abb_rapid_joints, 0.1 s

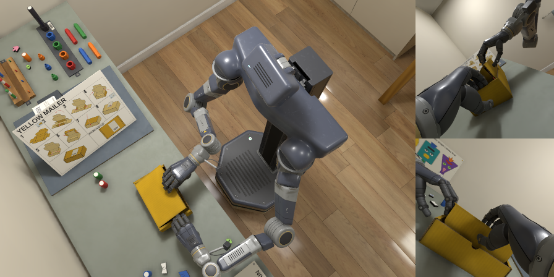R joints 24 32 -81 115 -35 -71 59, 499 18 990, 69 12 -71, 71 11 70, 28, tips 17 30 123, 21 73 125, 4 73 125, -13 70 121, -27 71 109. L joints 44 55 -56 58 121 -89 -86, 530 154 947, 3 -66 -75, -1 75 -66, 41, tips 15 -19 124, 21 -75 125, 4 -75 126, -13 -74 121, -27 -77 110. Torso joints 550. Base. Camera 474 380 2372, -14 -32 -94, -85 53 -5
T_ROB_R: MoveAbsJ [23.8,31.6,-81.4,115.5,-34.6,-70.8,59.1], vmax, fine, tool0;
T_ROB_R: g_MoveTo 28.5;
T_ROB_R: Set_thumb [17.0,29.5,123.1];
T_ROB_R: Set_index [21.1,73.5,124.9];
T_ROB_R: Set_middle [4.4,72.5,124.9];
T_ROB_R: Set_ring [-12.9,69.7,121.4];
T_ROB_R: Set_little [-27.0,70.8,109.3];
T_ROB_L: MoveAbsJ [44.5,55.1,-55.9,57.9,121.1,-89.1,-85.5], vmax, fine, tool0;
T_ROB_L: g_MoveTo 40.5;
T_ROB_L: Set_thumb [14.9,-19.4,124.3];
T_ROB_L: Set_index [20.7,-74.5,125.0];
T_ROB_L: Set_middle [3.9,-75.3,126.2];
T_ROB_L: Set_ring [-12.9,-74.5,121.3];
T_ROB_L: Set_little [-27.3,-77.0,109.6];
Set_torso [549.6];
Set_base [0.0,0.0,0.0];

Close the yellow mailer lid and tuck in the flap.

T_ROB_R: MoveAbsJ [20.8,33.9,-76.8,116.5,-25.3,-76.8,54.7], vmax, fine, tool0;
T_ROB_R: g_MoveTo 29.1;
T_ROB_R: Set_thumb [16.5,27.5,123.0];
T_ROB_R: Set_index [21.2,74.2,124.9];
T_ROB_R: Set_middle [4.4,73.8,124.5];
T_ROB_R: Set_ring [-12.9,71.9,121.4];
T_ROB_R: Set_little [-27.0,73.7,109.3];
T_ROB_L: MoveAbsJ [45.3,57.0,-57.3,58.9,122.0,-88.8,-83.6], vmax, fine, tool0;
T_ROB_L: g_MoveTo 35.2;
T_ROB_L: Set_thumb [15.1,-19.7,124.3];
T_ROB_L: Set_index [20.7,-74.1,125.0];
T_ROB_L: Set_middle [4.1,-65.3,123.3];
T_ROB_L: Set_ring [-12.8,-73.9,121.2];
T_ROB_L: Set_little [-27.2,-76.5,109.6];
Set_base [0.0,-0.1,0.0];
